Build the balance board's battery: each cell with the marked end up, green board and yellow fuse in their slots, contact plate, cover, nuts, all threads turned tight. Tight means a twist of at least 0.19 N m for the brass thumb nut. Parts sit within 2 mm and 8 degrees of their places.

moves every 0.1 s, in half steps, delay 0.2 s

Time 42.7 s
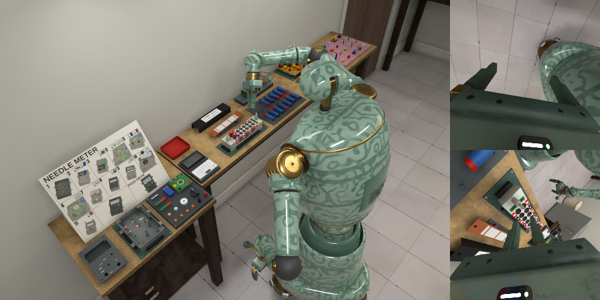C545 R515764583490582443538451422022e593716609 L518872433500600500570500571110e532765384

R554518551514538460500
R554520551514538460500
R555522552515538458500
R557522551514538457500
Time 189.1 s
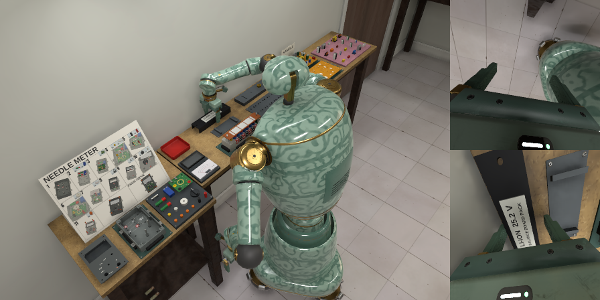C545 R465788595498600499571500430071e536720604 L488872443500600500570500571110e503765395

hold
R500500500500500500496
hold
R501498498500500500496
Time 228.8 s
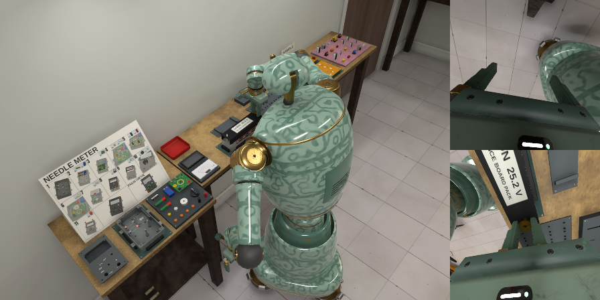C545 R519771580500600500452500588025e575731624 L488872443500600500570500571110e503765395

R503500497500506500500
hold
hold
R503500497498500499512
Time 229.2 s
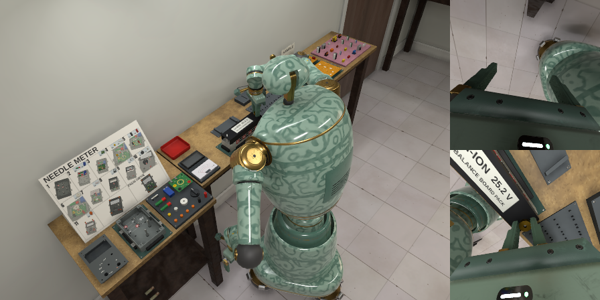C545 R519771580500600500463500593024e575732624 L488872443500600500570500571110e503765395

hold
hold
hold
R502496504500496500500
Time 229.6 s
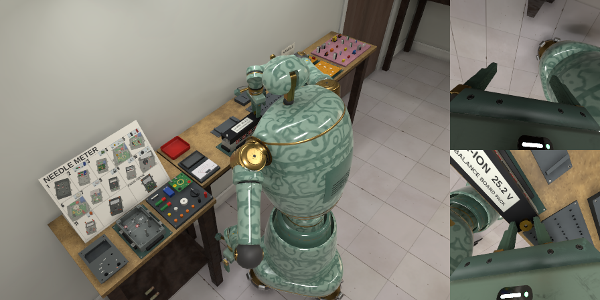C545 R520771580500600500463500593036e575733624 L488872443500600500570500571110e503765395

R503478515500482500500
R506464531500462500500
R511474553500436500500
R516490569500416500500
R517498578500406500500
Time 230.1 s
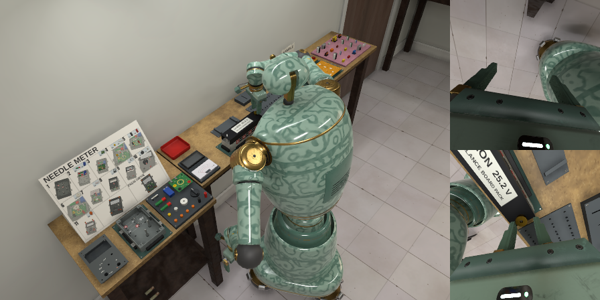C545 R520767583500600500450500586036e577728625 L488872443500600500570500571110e503765395

R515500577500404500500
R517500575500404500500
R517498578500404500500
R517498578500406500500
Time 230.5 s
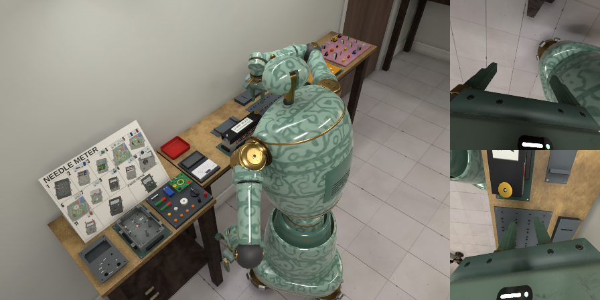C545 R524766601500600500404500527036e592720626 L488872443500600500570500571110e503765395

R517500578500404500500
R517500575500404500500
R517498575500404500500
R515498577500406500500
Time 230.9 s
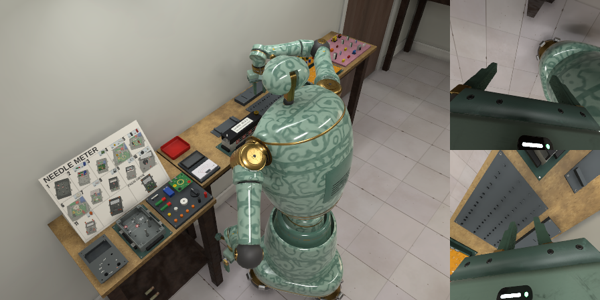C545 R526766616500600500406500465036e598717625 L488872443500600500570500571110e503765395

R517498578500404500500
R518500576500404500500
R517500575500404500500
R515498577500404500500
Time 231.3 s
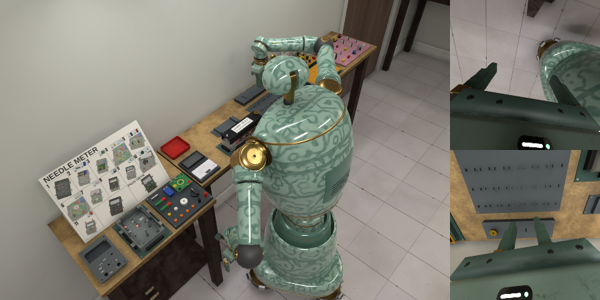C545 R530766636500600499461499408036e601714625 L488872443500600500570500571110e503765395

R515498577500404500500
R515500577500404500500
R516506572500408500500
R513530554500430500500
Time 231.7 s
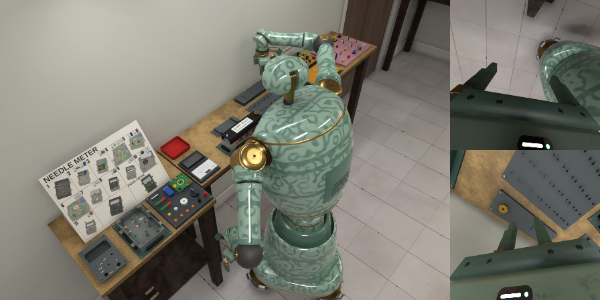C545 R533766650500600499522499402036e600712625 L488872443500600500570500571110e503765395

R508556535500452500500
R503566518501476498500
R499560504
R500536497
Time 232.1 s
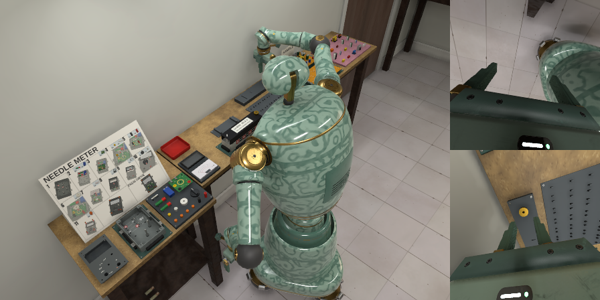C545 R535775663500600499570499429036e596716625 L488872443500600500570500571110e503765395

R500510497502500501500
hold
hold
R500500500
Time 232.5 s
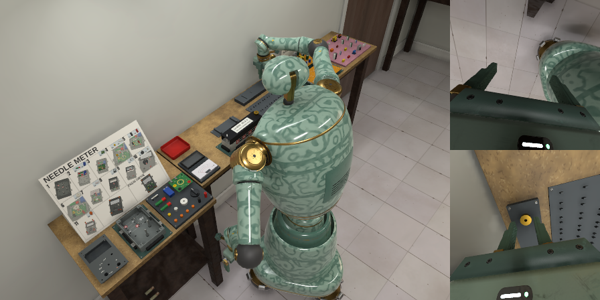C545 R535781664500600500571500430036e596718626 L488872443500600500570500571110e503765395

hold
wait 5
R501502498500476500500
R504504498497454500500
R504510498497462500500
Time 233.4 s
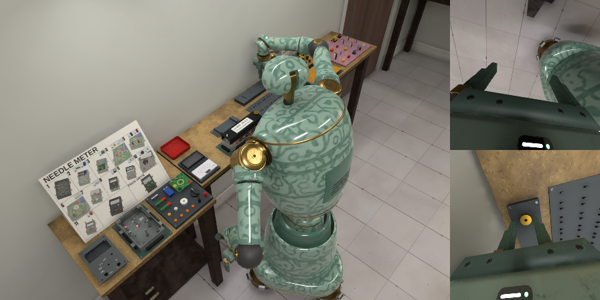C545 R535781664500600500571500430036e596718626 L488872443500600500570500571110e503765395

R503516500500480500500
R501520498
R500518500
R500510500
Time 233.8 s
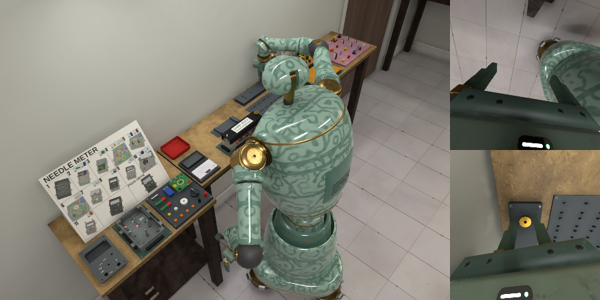C545 R535783663500600500587500450036e596719626 L488872443500600500570500571110e503765395

hold
hold
hold
hold
R500500500500500500464
